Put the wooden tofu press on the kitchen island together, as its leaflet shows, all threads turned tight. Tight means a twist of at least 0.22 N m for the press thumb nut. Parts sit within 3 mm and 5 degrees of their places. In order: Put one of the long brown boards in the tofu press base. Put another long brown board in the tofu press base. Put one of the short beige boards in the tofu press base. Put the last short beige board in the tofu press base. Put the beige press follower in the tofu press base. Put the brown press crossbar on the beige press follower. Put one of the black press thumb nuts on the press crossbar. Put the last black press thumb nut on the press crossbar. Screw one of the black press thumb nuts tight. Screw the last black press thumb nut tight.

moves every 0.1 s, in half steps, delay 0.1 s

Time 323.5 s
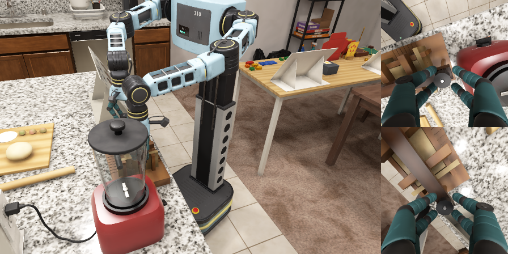C534 R447641474500600501400500507027t519479631i519522631m481521631r481478631e437576550 L471641421500600500518500402027t519522631i519478631m481478631r481521631e536573461

R500500504499352498500 L501496504500368500500
R501498504497352499500 L503498503500368500500
R501498504497356499500t500504500i500496500m500497500r500502501 L501498504499370498500t500496500i500504500m500504500r500497500e491494505
R500498504500392500500t500505500i500494500m500495500r500509501 L501498504499402498500t500495500i500505500m500505500r500495500
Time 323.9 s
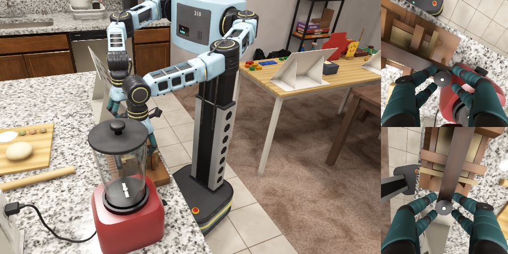C534 R447641474500600501436501423027t519479631i519522631m481521631r481478631e437575550 L471641421500600501586500449027t519522631i519478631m481479631r481521631e536573461

R500498504500436500500t500506500r500506501 L501496504500442500500t500495500i500501500m500505500
Rt500506500i500494500m500495500r500505500 Lt500495500i500499500m500505500r500495500
Ri500495500m500495500r500504500 Lt500495500m500505500r500495500
Rt500502499i500497499m500498500r500504499 Lt500499500i500503500m500502500r500499500
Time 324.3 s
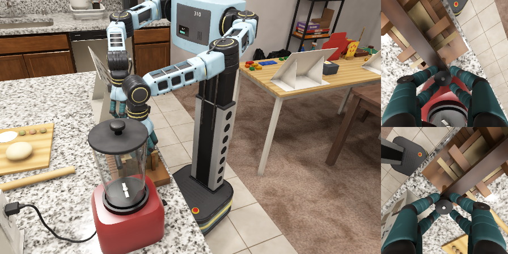C534 R447641474500600501469501405015t519485631i519516631m481517631r481484632e437575550 L471641421500600501598500481020t519516631i519480632m481484631r481517631e536572461

Rt500504498i500494497m500495498r500509497 Lt500498499i500508498m500504498r500496499
Rt500505498i500493497m500494497r500510496 Lr500498499
R501498502500504500500m500495498r500509497 L501498504500504500500t500496499i500508498m500504499r500496499
R501498502500538500500i500494498m500495499r500510497 L501498504500536500500m500503499
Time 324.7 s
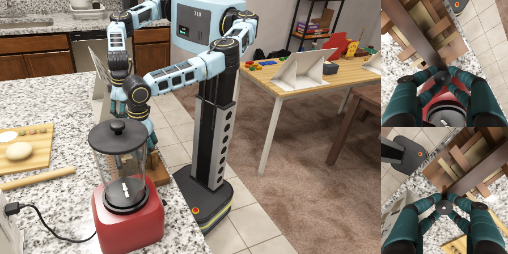C534 R447641474500600501470501405008t519488630i519512630m481513630r481486631e437575550 L471641421500600501598500481017t519514631i519481631m481488630r481513630e536572461

R501498502500584500500t500505498i500493497m500495498r500511496 L501498504500580500500t500496499i500507498r500497499
R501498502501620502500i500493497m500494498 L501498504500618500500i500509498m500503499r500497499
R501498502501640502500 L503498503500636500500t500496498i500510497m500504499r500497499
R501498502501646502500 L503498503500642500500t500495498i500511497m500505498r500497499
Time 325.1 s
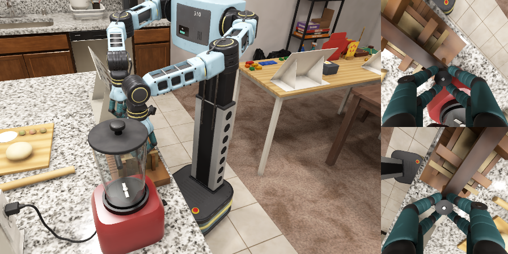C534 R447641474500600501438501421007t519488630i519511630m481512630r481487631e437575549 L471641421500600501586500448015t519513631i519482631m481489630r481510630e535573461

R501498502499648503500 L505498502500642500500i500511496m500506497r500496498
R501498502499648503500 L505498502501642502500i500512496m500507497r500496498
R501498502499648503500 L507498502501642502500
R501498502501648502500 L507498502501644502500
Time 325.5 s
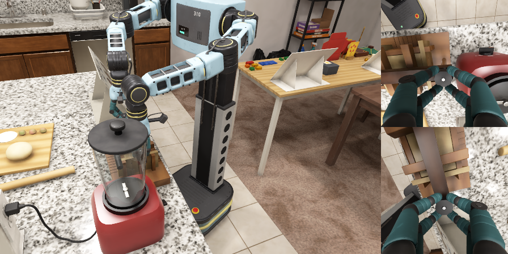C534 R447641474500600501400500492006t519488630i519511630m481512630r481487631e437576549 L471641421500600501522501402013t519512630i519483631m481490630r481509629e535573461

R501498502500648500500 L509498501498644501500m500506498
R503498501501648502500e508512499 L509498501498644501500
R503498501501644502500 L508498499498640501500
R503498503501610502500 L508498499500606500500i500509497
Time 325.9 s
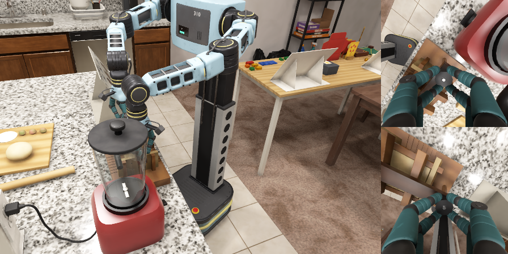C534 R447641474501600501428500569006t519488630i519511630m481512630r481487631e437576550 L471641421500600501443501418011t519512630i519484631m481490630r481509629e536573461

L507498497500562500500r500495498
R503498503500526500500
Rt499502499i500496499m500496498r500507497
hold
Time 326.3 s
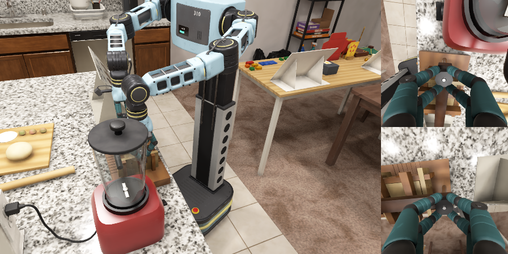C534 R447641474501600501468499595007t519488630i519511630m481513630r481488631e437577550 L471641422500600501412501452011t519512630i519484631m481491630r481510629e535573461

Rt499503499m500495498r500508497
Rt500502499i500497499m500497499r500505498 Lt500498499i500505498m500503499r500497499
Rt500501500i500499500m500499500r500501500 Lt500499500i500501500m500501500r500499500
Rt500498500i500502500m500502500r500498500 Lt500502500i500498500m500498500r500502500
R503498501t500496500i500504500m500504500r500496500 Lt500504500i500496500m500496500r500504500
Rt500493500i500508500m500508500r500492500 Lt500508500i500493499m500491500r500508500
Rt500492500i500509500r500491499 Lt499509500m500489500r500511501
